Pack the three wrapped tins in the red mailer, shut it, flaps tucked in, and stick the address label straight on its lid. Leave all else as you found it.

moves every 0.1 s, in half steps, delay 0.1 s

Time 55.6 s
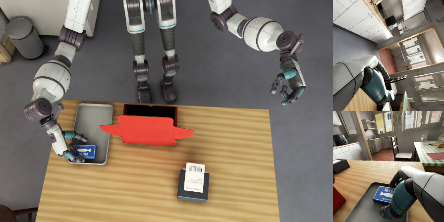C566 R414815347562579499499500400046t521513653i521604655m508554593e391796484 L615750380429495430435467568022t521472653i523412654m509446593e583800522

hold
Rt500502500i500499500
Rt500505500i500496500
Rt500508500i500492500
Rt500510500i500501500
Rt500501500i501499500m500500499
Rt500507499i501492499m500500496
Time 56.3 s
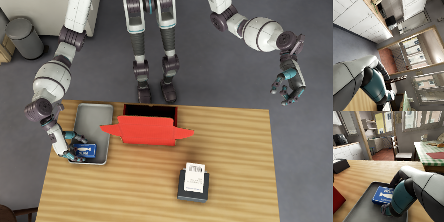C566 R414816347562579499499500400036t522520653i521599655m508554593e392796484 L615750380429496430435467568022t521472653i523412654m509446593e583800522

Rt501511498i502484498
Rt501513498i501485498m500500496
R500496500t501514498i501486498m500500496
R500472500m500500496
R500444504i502486499m500500496
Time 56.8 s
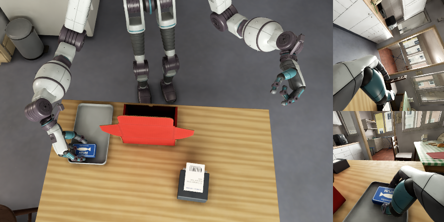C566 R414816348562579499499500400033t521522653i521597654m509555588e391796484 L615750380429496430435467568022t521472653i523412654m509446593e583800522

R512432521500506498500m500500496
R525440544500514498500e517516543
R543448567500518496500m500500496
R558444580498516496500
R568450585500510498500
